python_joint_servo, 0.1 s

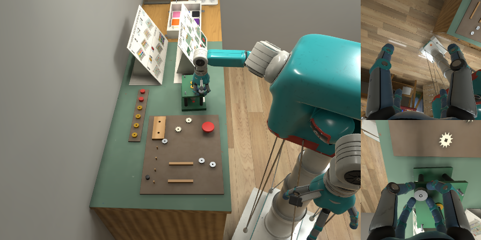R joints -54 8 63 107 50 -91 39, -155 -588 118, -1 0 -100, -29 -96 0, 35, tips 0 -25 123, 25 0 123, 0 24 124, -24 0 123. L joints 106 25 -65 79 -74 102 -11, 418 -7 507, 0 0 -100, 0 -100 0, 126, tips 0 73 123, 73 0 123, 0 -73 123, -73 0 123. Torso joints 663. Base. Camera 782 -120 1165, -53 -35 -77, -48 87 -6
right.servo_j([-0.946, 0.136, 1.094, 1.875, 0.881, -1.586, 0.686])
right.gripper.move(0.035)
right.move_thumb(0.000, -0.025, 0.123)
right.move_index(0.025, 0.000, 0.123)
right.move_middle(0.000, 0.024, 0.124)
right.move_ring(-0.024, 0.000, 0.123)
left.servo_j([1.845, 0.440, -1.136, 1.383, -1.298, 1.780, -0.191])
left.gripper.move(0.126)
left.move_thumb(0.000, 0.073, 0.123)
left.move_index(0.073, 0.000, 0.123)
left.move_middle(0.000, -0.073, 0.123)
left.move_ring(-0.073, 0.000, 0.123)
torso.move(0.663)
base.move(0.000, 0.000, 0.000)

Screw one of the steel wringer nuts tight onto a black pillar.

right.servo_j([-0.952, 0.138, 1.087, 1.875, 0.891, -1.579, 0.219])
right.move_thumb(0.000, -0.025, 0.122)
right.move_index(0.024, 0.000, 0.124)
left.servo_j([1.845, 0.439, -1.136, 1.382, -1.298, 1.780, -0.191])
